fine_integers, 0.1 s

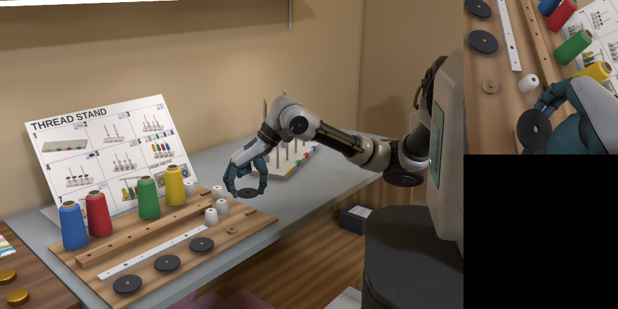R 445 -318 76, 0 -1 -100, 94 34 0, 48, tips 15 15 124, 24 78 125, 6 78 125, -10 42 56, -22 42 51. Base. Camera 192 614 523, 28 -90 -34, -96 -28 -5
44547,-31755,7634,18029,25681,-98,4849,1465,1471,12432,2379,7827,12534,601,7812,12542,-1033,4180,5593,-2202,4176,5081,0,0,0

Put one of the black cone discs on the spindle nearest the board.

44969,-36545,8979,17035,26412,39,3398,1530,2968,12234,2290,7008,12445,602,7090,12404,-1054,4202,5580,-2163,4176,5065,7,16,2
